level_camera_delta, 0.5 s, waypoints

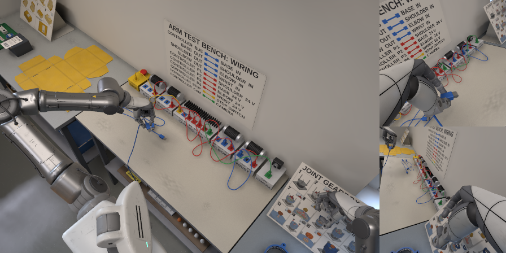R 419 937 362, -34 94 -2, -7 0 100, 10, tips 17 32 122, 18 70 124, 6 47 80, -11 43 71. L -178 990 772, 9 97 -21, -88 -2 -48, 2, tips 17 -38 134, 17 -64 134, 7 -49 67, -11 -47 60. Base. Camera 2058, 0 79 61, 100 0 0

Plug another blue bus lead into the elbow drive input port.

R500500500t500500500i500499500m500500500r500500500 L503374468529561507498t505467484i506530485m500500500r500501500
